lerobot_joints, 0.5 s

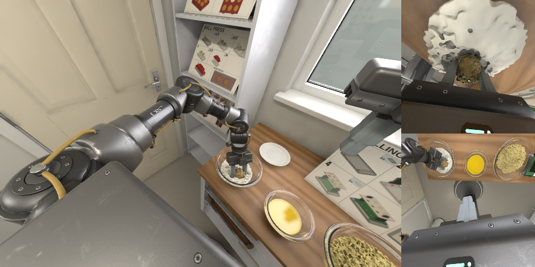R joints 161 10 -122 113 -43 58 -163, 377 -83 471, 0 0 -100, 0 -100 0, 0. L joints 87 15 -116 84 -51 25 26, 483 69 33, -32 -32 -89, 70 -71 0, 44. Torso joints 728. Base. Head 34 46. Camera 117 46 646, 58 39 -72, 57 -83 0
{"right_j1.pos": 160.8, "right_j2.pos": 10.3, "right_j3.pos": -122.0, "right_j4.pos": 112.7, "right_j5.pos": -43.5, "right_j6.pos": 57.8, "right_j7.pos": -162.6, "right_grip.pos": 0, "left_j1.pos": 87.0, "left_j2.pos": 15.1, "left_j3.pos": -116.3, "left_j4.pos": 83.6, "left_j5.pos": -51.0, "left_j6.pos": 24.5, "left_j7.pos": 26.5, "left_grip.pos": 40, "t1.pos": 728.3, "forward.pos": 0.0, "left.pos": 0.0, "turn_left.pos": 0.0, "pan.pos": 34.4, "tilt.pos": 45.7}

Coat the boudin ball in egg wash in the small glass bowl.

{"right_j1.pos": 160.9, "right_j2.pos": 10.4, "right_j3.pos": -122.0, "right_j4.pos": 112.8, "right_j5.pos": -43.4, "right_j6.pos": 57.8, "right_j7.pos": -162.6, "right_grip.pos": 0, "left_j1.pos": 88.7, "left_j2.pos": 15.7, "left_j3.pos": -115.4, "left_j4.pos": 85.4, "left_j5.pos": -52.1, "left_j6.pos": 24.7, "left_j7.pos": 27.5, "left_grip.pos": 40, "t1.pos": 728.3, "forward.pos": 0.0, "left.pos": 0.0, "turn_left.pos": 0.0, "pan.pos": 34.3, "tilt.pos": 45.6}
